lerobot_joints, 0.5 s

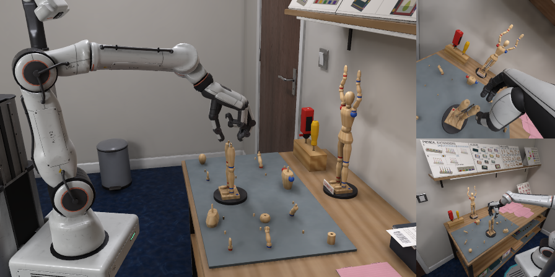R joints -36 -12 110 -32 54 15, 492 281 251, 3 1 -100, 97 25 3, 42, tips 21 35 177, 33 99 179, 8 96 177, -14 57 94, -30 55 84. Torso joints 383. Camera 626 -925 697, -16 92 -35, 99 16 -3
{"j1.pos": -36.3, "j2.pos": -12.4, "j3.pos": 110.4, "j4.pos": -32.3, "j5.pos": 54.4, "j6.pos": 15.5, "grip.pos": 30, "thumb_x.pos": 21.2, "thumb_y.pos": 34.8, "thumb_z.pos": 176.9, "index_x.pos": 33.5, "index_y.pos": 98.8, "index_z.pos": 178.7, "middle_x.pos": 8.5, "middle_y.pos": 96.5, "middle_z.pos": 177.0, "ring_x.pos": -13.8, "ring_y.pos": 57.0, "ring_z.pos": 93.5, "little_x.pos": -30.4, "little_y.pos": 55.5, "little_z.pos": 84.4, "t1.pos": 382.6}

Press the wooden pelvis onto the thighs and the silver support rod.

{"j1.pos": -36.3, "j2.pos": -12.4, "j3.pos": 110.4, "j4.pos": -32.3, "j5.pos": 54.4, "j6.pos": 15.5, "grip.pos": 71, "thumb_x.pos": 21.1, "thumb_y.pos": -15.3, "thumb_z.pos": 174.9, "index_x.pos": 22.1, "index_y.pos": 148.8, "index_z.pos": 176.0, "middle_x.pos": 8.4, "middle_y.pos": 59.9, "middle_z.pos": 110.8, "ring_x.pos": -14.0, "ring_y.pos": 56.7, "ring_z.pos": 93.2, "little_x.pos": -30.2, "little_y.pos": 55.5, "little_z.pos": 84.3, "t1.pos": 382.6}
